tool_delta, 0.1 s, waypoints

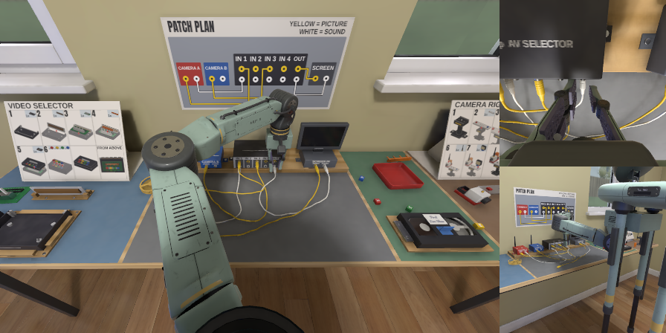R 99 484 568, 0 100 2, 100 0 1, 22. Base. Head 0 41. Camera 551, 0 66 76, 100 0 0

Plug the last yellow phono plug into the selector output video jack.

R496497479501500500500 B500500500 E499499
